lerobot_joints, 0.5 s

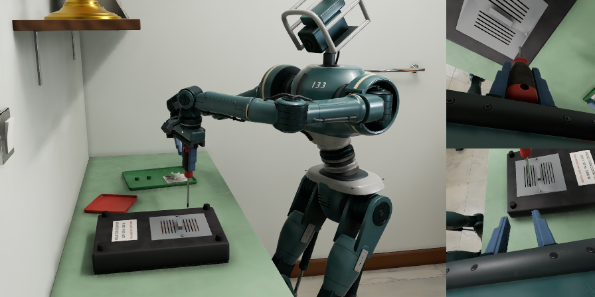R joints 34 65 -30 109 -72 66 -49, 447 -218 230, 20 74 -64, 97 -25 2, 36. L joints 90 3 -84 64 -89 89 60, 524 -52 233, 0 -12 -99, -2 -99 12, 31. Torso joints 414. Base. Camera 1179 1267 659, -49 -83 -25, -86 51 -1
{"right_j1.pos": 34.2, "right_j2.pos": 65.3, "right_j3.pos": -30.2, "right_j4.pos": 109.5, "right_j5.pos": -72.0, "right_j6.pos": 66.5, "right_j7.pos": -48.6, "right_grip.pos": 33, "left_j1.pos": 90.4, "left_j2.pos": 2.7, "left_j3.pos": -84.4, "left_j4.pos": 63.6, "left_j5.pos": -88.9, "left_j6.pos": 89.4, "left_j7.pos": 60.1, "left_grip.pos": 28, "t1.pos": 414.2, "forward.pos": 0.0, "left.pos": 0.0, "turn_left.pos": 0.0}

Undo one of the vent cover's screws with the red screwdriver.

{"right_j1.pos": 34.2, "right_j2.pos": 65.3, "right_j3.pos": -30.1, "right_j4.pos": 109.5, "right_j5.pos": -71.9, "right_j6.pos": 66.4, "right_j7.pos": -48.6, "right_grip.pos": 33, "left_j1.pos": 91.9, "left_j2.pos": -3.1, "left_j3.pos": -87.2, "left_j4.pos": 54.6, "left_j5.pos": -90.1, "left_j6.pos": 92.9, "left_j7.pos": 56.8, "left_grip.pos": 0, "t1.pos": 414.2, "forward.pos": 0.0, "left.pos": 0.0, "turn_left.pos": 0.0}
